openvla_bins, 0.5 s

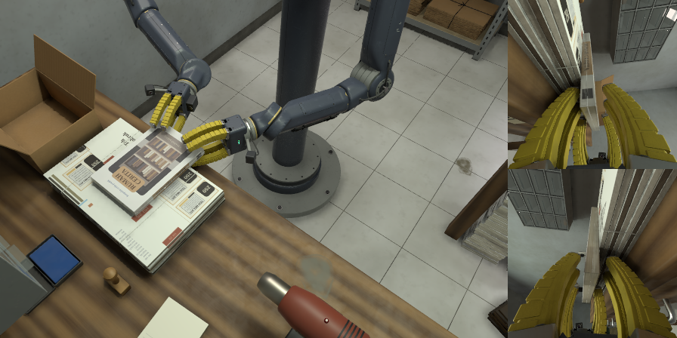R -242 -92 1020, -28 79 -55, 0 57 82, 41. L -165 -44 979, -90 35 -26, 1 -59 -81, 36. Camera 845, 0 -58 -82

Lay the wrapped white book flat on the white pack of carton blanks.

136 119 134 128 128 128 108 136 119 135 128 128 128 106
